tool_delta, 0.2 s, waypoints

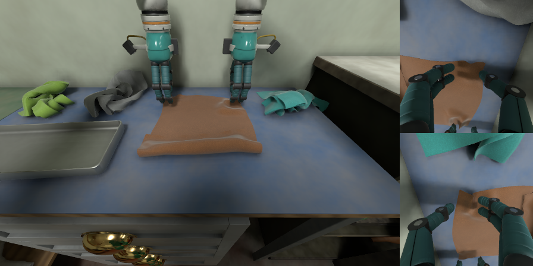R 102 195 382, 1 100 -3, 0 -3 -100, 44, tips 0 -31 145, 12 29 147, -12 30 147. L -93 195 380, 0 100 -2, 0 2 100, 45, tips 0 32 145, 12 -30 147, -12 -31 147. Base. Head 0 43. Camera 1049, 0 68 73, 100 0 0

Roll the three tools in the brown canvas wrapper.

R500500500500500500501t500499500i500501500m500500500 L500500500500500500499t500499500i500499500m500500500
